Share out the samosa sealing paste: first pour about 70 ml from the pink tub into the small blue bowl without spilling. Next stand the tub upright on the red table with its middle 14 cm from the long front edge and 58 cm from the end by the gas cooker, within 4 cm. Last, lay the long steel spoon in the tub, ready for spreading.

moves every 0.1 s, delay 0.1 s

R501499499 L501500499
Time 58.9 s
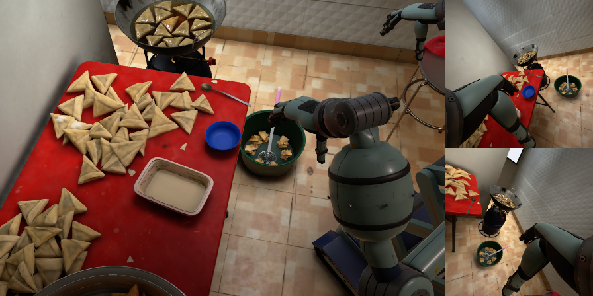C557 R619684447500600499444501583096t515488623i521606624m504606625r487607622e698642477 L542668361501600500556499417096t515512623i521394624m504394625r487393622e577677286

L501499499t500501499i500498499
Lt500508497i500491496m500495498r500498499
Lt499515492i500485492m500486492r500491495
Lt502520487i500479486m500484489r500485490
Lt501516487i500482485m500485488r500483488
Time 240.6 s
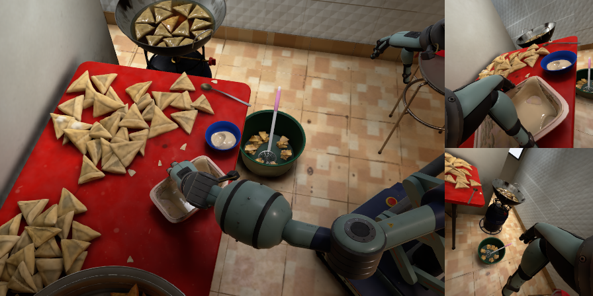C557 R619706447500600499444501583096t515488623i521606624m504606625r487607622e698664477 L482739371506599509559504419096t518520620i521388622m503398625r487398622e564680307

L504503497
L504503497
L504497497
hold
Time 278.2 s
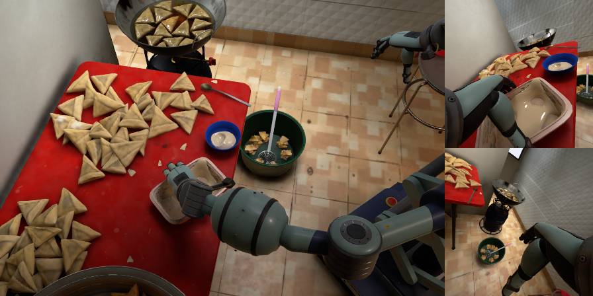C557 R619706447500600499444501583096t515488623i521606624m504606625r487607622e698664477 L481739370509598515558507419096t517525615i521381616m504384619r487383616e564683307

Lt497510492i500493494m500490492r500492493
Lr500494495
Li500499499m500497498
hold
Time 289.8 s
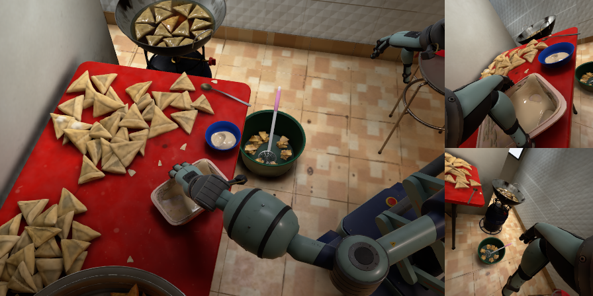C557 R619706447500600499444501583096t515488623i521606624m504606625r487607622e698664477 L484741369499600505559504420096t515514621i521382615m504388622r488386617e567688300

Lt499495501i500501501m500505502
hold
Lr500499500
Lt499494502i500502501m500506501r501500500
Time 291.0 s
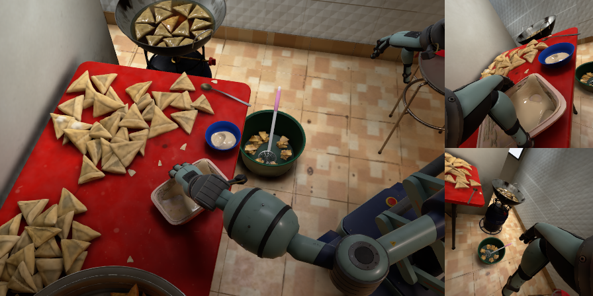C557 R619706447500600499444501583096t515488623i521606624m504606625r487607622e698664477 L484741369499600505559504420096t515510622i521385617m504389623r488387617e567688301

hold
L504498497t499482503i500509503m501511502
L504496497t499480503i500510504
L504493497t499478503i500511504m501512502r500503501
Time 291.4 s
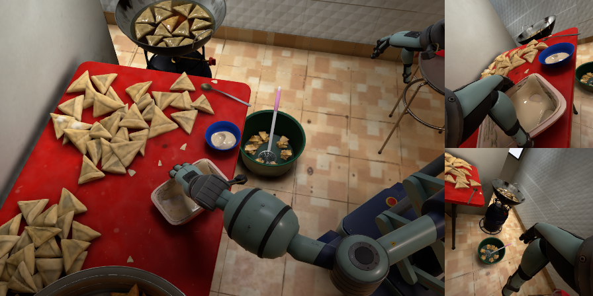C557 R619706447500600499444501583096t515488623i521606624m504606625r487607622e698664477 L484741369499600505559505420096t515510622i521385617m504389623r488387618e567688300

L504489498
L505481498
L505474498m500512502
L504468497t499480503i499511504
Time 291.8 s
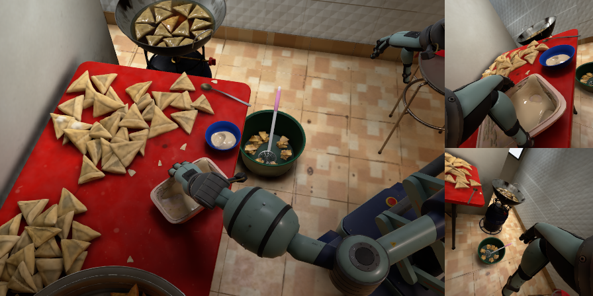C557 R619706447500600499444501583096t515488623i521606624m504606625r487607622e698664477 L484738369499600505559504420096t515509622i521385617m504389623r488388618e567688300

L504467497
L504472498500500501500
L505482498
L504491497
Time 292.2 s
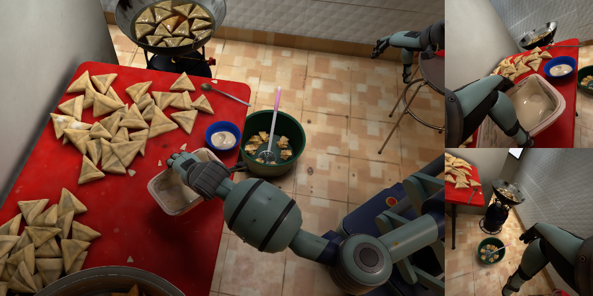C557 R619706447500600499444501583096t515488623i521606624m504606625r487607622e698664477 L484726369498600505559505420096t515509622i520385617m504389623r488387617e567686301

Lt498480503m501513502r500504502
hold
L504498498
Lr500506502
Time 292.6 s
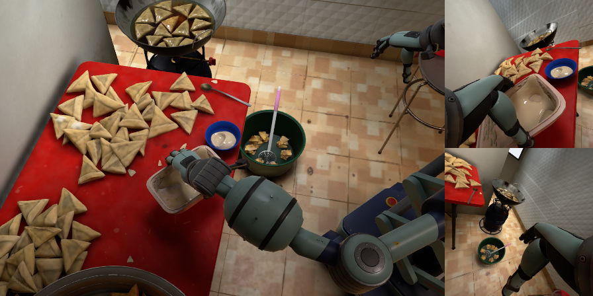C557 R619706447500600499444501583096t515488623i521606624m504606625r487607622e698664477 L484724368498600505559505420096t515509622i520385617m504389623r488387618e567685301

hold
hold
L504498499500502500500
L504497502499506500500
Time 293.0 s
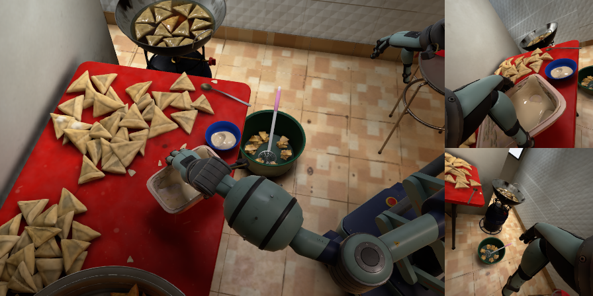C557 R619706447500600499444501583096t515488623i521606624m504606625r487607622e698664477 L484724369498600504559505420096t515510622i520386617m504390623r487388618e567685301

L505496504499511501500
L505495506498514502500
L504495508498516502500
L504494510497518502500
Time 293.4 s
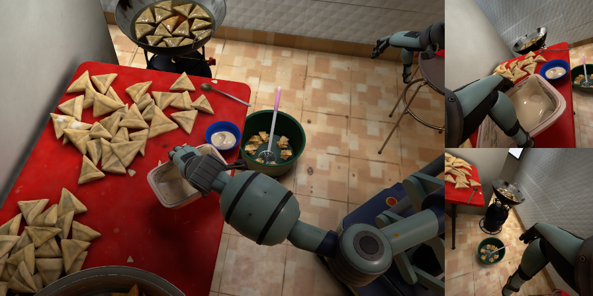C557 R619706447500600499444501583096t515488623i521606624m504606625r487607622e698664477 L484723371498600503548504412096t515510622i520386617m504390623r487388618e566680304

L505494510497519502500
L505493511497518503500
L505492511496518504500t497480503m501511502
L506492512495517505500
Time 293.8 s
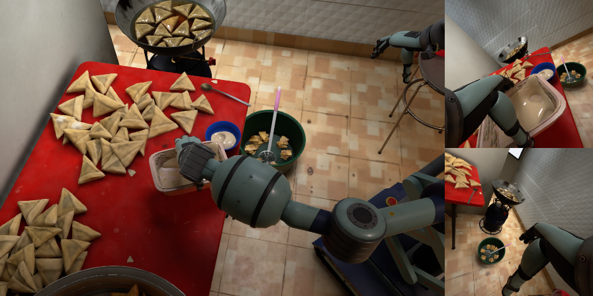C557 R619706447500600499444501583096t515488623i521606624m504606625r487607622e698664477 L484721376495600499522501403096t515510622i520386617m504390623r487388618e563674313

L507492513494516505500
L507491514493516506500
L507490514493517507500
L507490514493517507500
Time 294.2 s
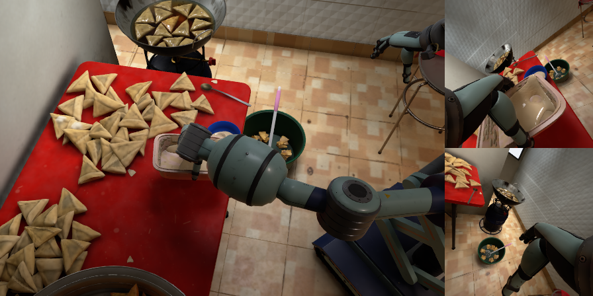C557 R619706447500600499444501583096t515488623i521606624m504606625r487607622e698664477 L485718382486599493498493400096t514510622i520386617m504390623r487388618e561670322

L507491514493516507500
L508491514494515509500i500512504m501511501r501506502
L508491514494514510500
L508490514494514511500
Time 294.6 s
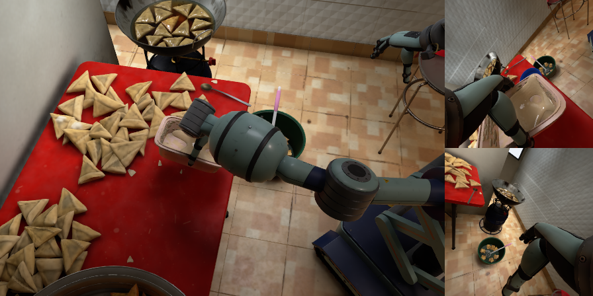C557 R619706447500600499444501583096t515488623i521606624m504606625r487607622e698664477 L487715389473595488475481405096t514510622i520386617m504390623r488388618e561666329

L508491515494514512500
L508492515495513513500
L508491515496513514500
L507491515496513514500t499481503r500507503
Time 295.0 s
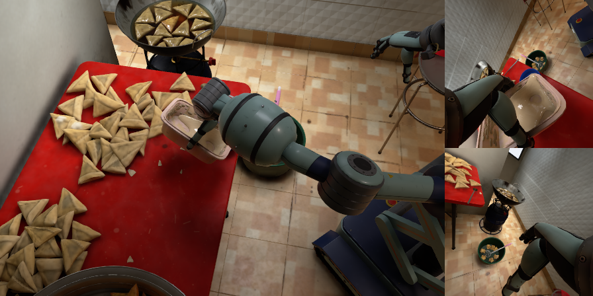C557 R619706447500600499444501583096t515488623i521606624m504606625r487607622e698664477 L488712396454588487461468414096t514510622i521386617m504390623r488388618e562662330

L507492515496512514500
L508494515496512514500
L508495515497511515500r500508503
L507497516498510516500
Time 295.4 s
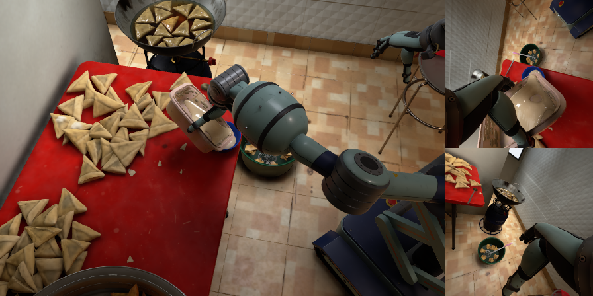C557 R619706447500600499444501583096t515488623i521606624m504606625r487607622e698664477 L489709403435576493454454424096t515510622i521386617m504390623r488388619e563659329

L506499516499509517500
L506499516499508517500r500509503
L507500516499508517500
L508500514500508518500
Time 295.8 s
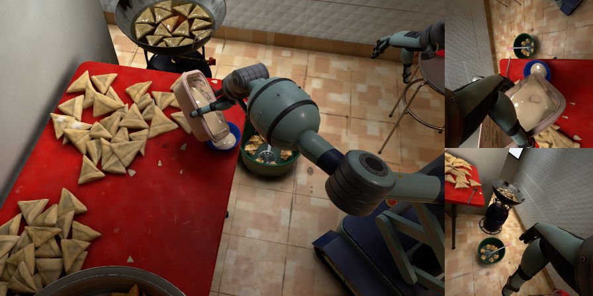C557 R619706447500600499444501583096t515488623i521606624m504606625r487607622e698664477 L491708411418558500458440432096t515510622i521386617m505390623r488389619e564657327

L509500510500507518500
L512500505500506518500
L514500501501505518500t496481502i500512504r501509503
L516500499502504518500
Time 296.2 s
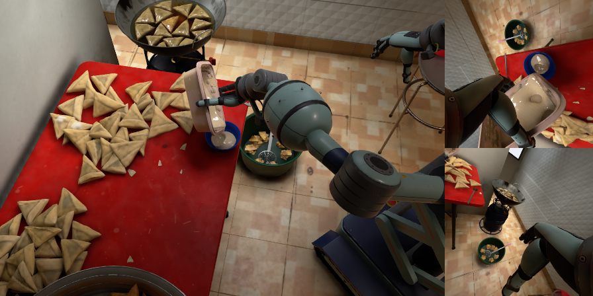C557 R619706447500600499444501583096t515488623i521606624m504606625r487607622e698664477 L493707417407534509468430436096t516510622i520386617m505390623r487389619e566655325

L516499498502504519500
L515499497502504518500
L513498497501503516500
L510498497501502512500t495483502i500514505r501511503
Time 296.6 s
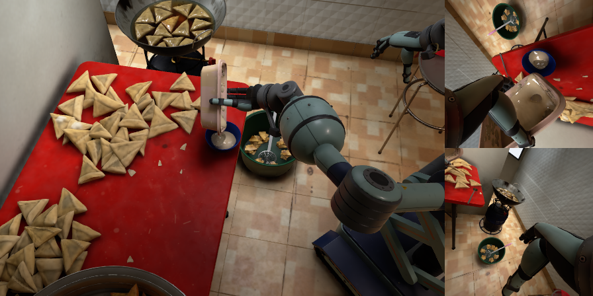C557 R619706447500600499444501583096t515488623i521606624m504606625r487607622e698664477 L500707417402509515483425436096t516509622i521385617m505390623r488388619e565659319

L507497498501501509500
L504498498501501505500
L502498497
hold
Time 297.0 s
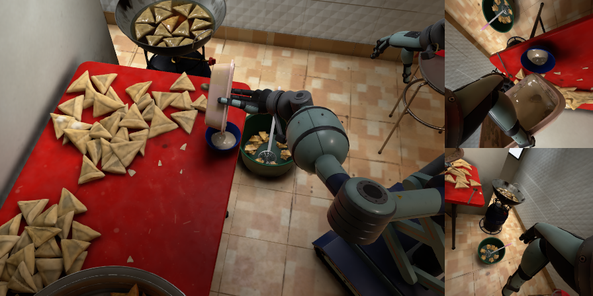C557 R619706447500600499444501583096t515488623i521606624m504606625r487607622e698664477 L502706417402495517492424435096t516509622i521385617m505389623r488389619e564664317

L501498498
hold
hold
Lt494483502r501510503
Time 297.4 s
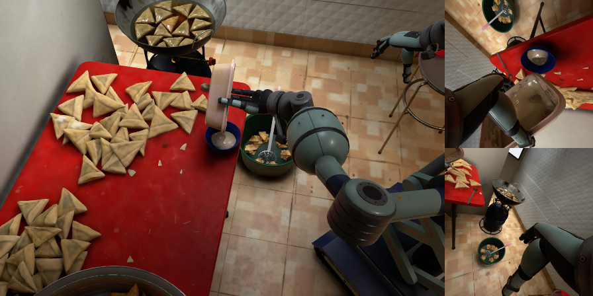C557 R619706447500600499444501583096t515488623i521606624m504606625r487607622e698664477 L503706417402495518492424435096t516509622i521385617m505390623r488389619e564664317

hold
hold
hold
hold
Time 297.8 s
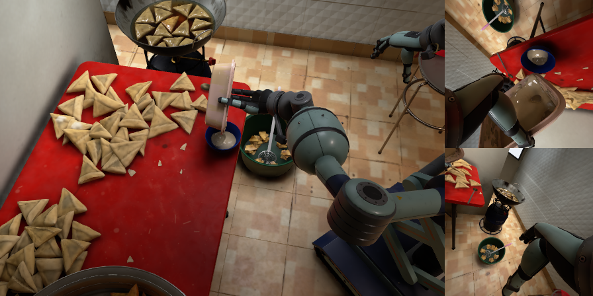C557 R619706447500600499444501583096t515488623i521606624m504606625r487607622e698664477 L503706417402495518492424435096t515509622i521386618m505390623r488389619e564664317

hold
hold
hold
hold
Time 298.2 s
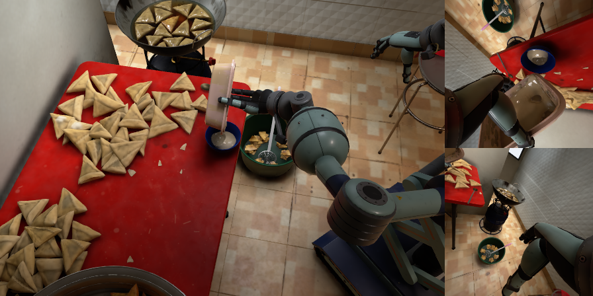C557 R619706447500600499444501583096t515488623i521606624m504606625r487607622e698664477 L503706417402495518492424435096t514510622i521386618m505390623r488389619e564664317

hold
L509441496501500512500
L518385495503500523500
L513426495503499514500
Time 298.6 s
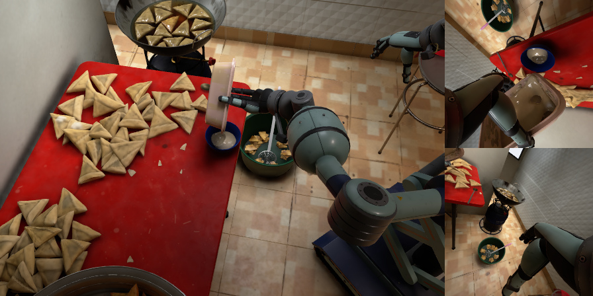C557 R619706447500600499444501583096t515488623i521606624m504606625r487607622e698664477 L503699417402490518496424435096t514510622i521386618m505390623r488389619e566662315

L496537498499499493500e492505517
L485587500497499484500e485518524
L495508498500500499500t497483502m500511501e497499511
L514413496503500517500e510475500
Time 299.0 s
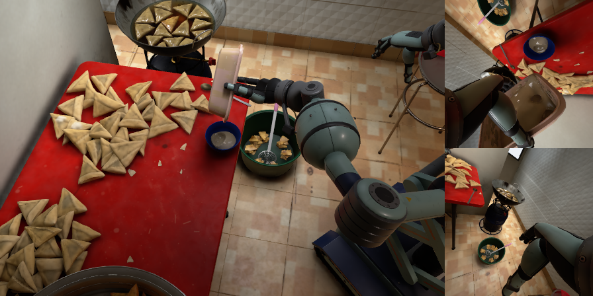C557 R619706447500600499444501583096t515488623i521606624m504606625r487607622e699664477 L504698417402489517497424435096t514510622i521386618m505390623r488389619e566662315

L514447495502500509500
L495556498498500488500
L484582499497500485500
L497488498500499504500e500494508
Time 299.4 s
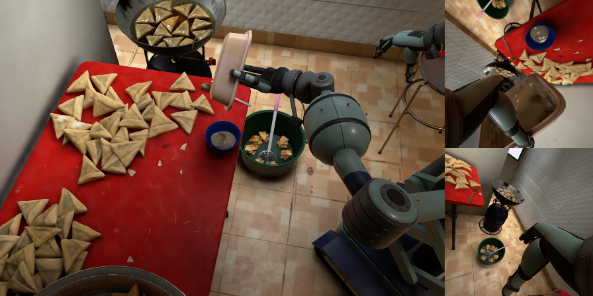C557 R620705447499600500444500583096t515488623i521606624m504606625r487607622e699664477 L507688417403484518500425434096t514510622i521386618m504390623r488389619e567660314

L516410496503500517500t501475503i500511504m499512503r500505502
L512467495502500505500
L491573498498500485500
L484569499497499487500
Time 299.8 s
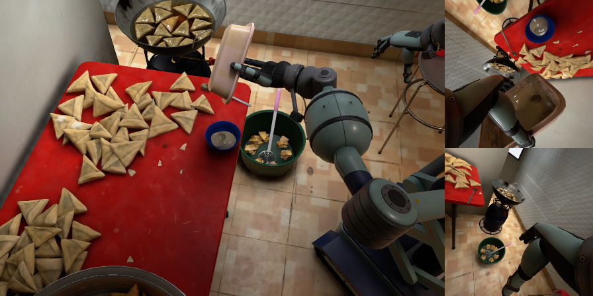C557 R620705447500600499444500583096t515488623i521606624m504606625r487607622e698664477 L508678417404477517506426433096t516509623i520385617m504389624r487388619e568658313

L501466498501500508500e503489505
L517412496503500517500e509479499
L509489495501500501500t498475503i500514505m500514502e498495511
L488585499497500483500e486513526
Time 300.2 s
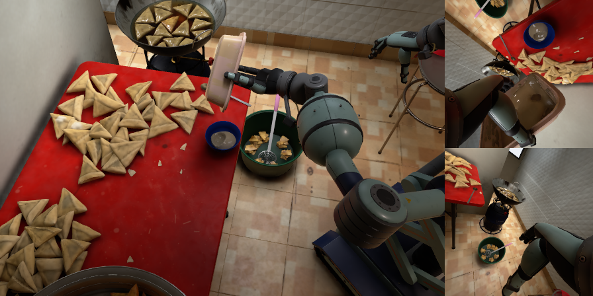C557 R619706448500600499444501583096t515488623i521606624m504606625r487607622e698664477 L507678417404476517506426433096t518508623i520384617m504389624r487387619e568658312

L486553499498499491500e492505517
L506445497501500512500e507482503
L517418496503500515500e509477501
L505510495500500496500e496498515
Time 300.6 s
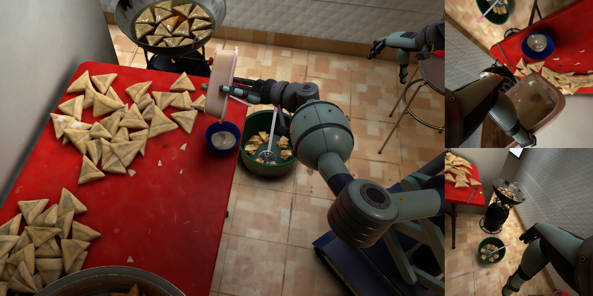C557 R617707448501600499444502583096t515488623i521606624m504606625r487607622e698664477 L504687418403481517503425434096t518509623i520384617m504389624r488388619e567660313

L485590499497500482500e486514525
L489534499499499494500e494502515
L510426498502500515500e508479502
L517430496502500513500e507480503
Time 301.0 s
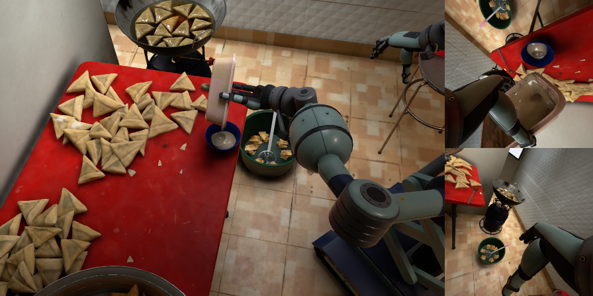C557 R617707448501600499444501583096t515488623i521606624m504606625r487607622e698664477 L502698417402489517497424435096t518509623i520385617m504390624r488388619e566662315

L501533496499500493500
L484589499497499483500
L492512498499499499500
L513415497503500517500e510477499
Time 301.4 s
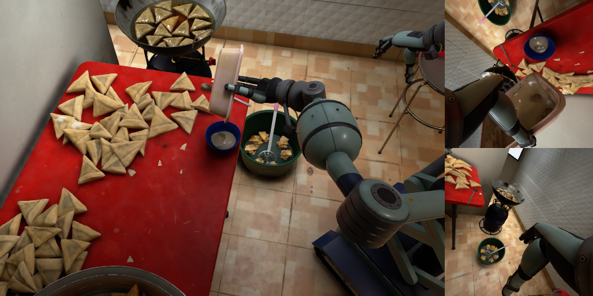C557 R619706447500600499444501583096t515488623i521606624m504606625r487607622e699664477 L504697417402489517497424435096t518509623i520385617m504390624r487388619e566661316

L515446495502501509500e504486504
L496555496499500488500e489510521
L483582499497499485500
L496490499500499503500
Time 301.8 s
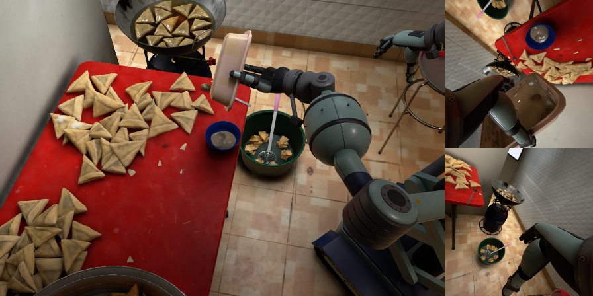C557 R620705447499600500444500583096t515488623i521606624m504606625r487607622e699663477 L507688417403484517501425433096t517509623i520385618m504390624r487388619e567660314

L516410497503500517500
L513467495501500505500
L492573497498500485500e487514523
L484569499498500488500
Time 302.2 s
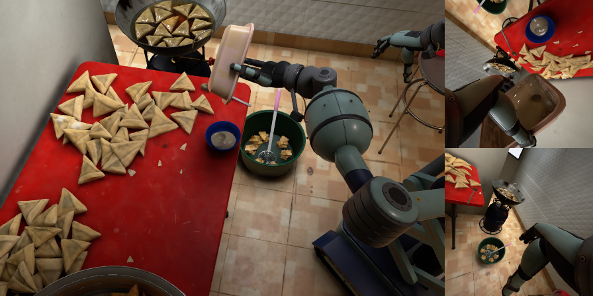C557 R620705447500600499444500583096t515488623i521606624m504606625r487607622e698663477 L508678417404477517506426433096t517509623i520385618m504390624r487388619e568657313

L500466498501500508500
L517411496502500517500
L510488495500500501500e499493512
L488584498498500483500e485516525
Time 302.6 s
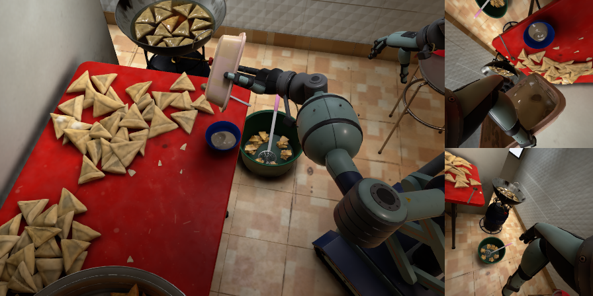C557 R619706448500600499444501583096t515488623i521606624m504606625r487607622e698664477 L507678417404476517506426433096t518509623i520385618m504390624r488388619e568657313

L485554499498499490500e491507518
L505445498501500511500e506483503
L518419496503500515500e509478501
L506511495500500497500e496498515
